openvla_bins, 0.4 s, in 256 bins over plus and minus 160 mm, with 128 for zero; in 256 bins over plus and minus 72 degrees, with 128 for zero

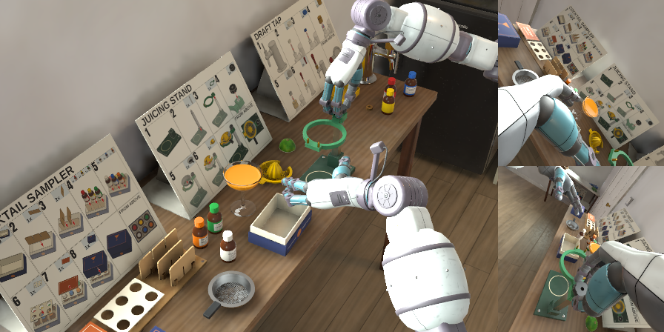R 247 -160 1705, 1 77 64, -72 45 -54, 27, tips 22 34 154, 34 81 155, 9 82 155. L 155 18 1449, -12 -31 94, 92 -39 -1, 119, tips 21 13 152, 30 -130 154, 6 -130 154. Base. Camera 1163, 0 -78 -63

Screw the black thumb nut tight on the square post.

128 128 128 128 134 132 19 129 144 124 127 124 126 127 121 125 128 128 128 128 128 128 255 128 128 128 128 128 128 128 128 128 128 128 128
